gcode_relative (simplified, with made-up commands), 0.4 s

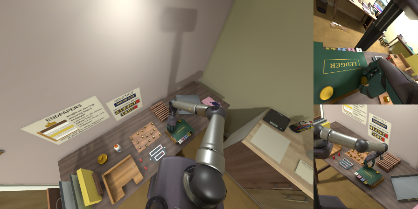R 467 126 85, 0 0 -100, -99 -15 0, 31, tips 15 24 125, 21 70 126, 4 70 125, -13 70 122, -27 73 110. Base. Camera 17 171 974, 60 14 -79, 22 -97 0

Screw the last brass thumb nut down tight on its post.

G91 G1 X1.4 Y0.5 Z2.6 A0.0 B-0.4 C26.8 S31.3
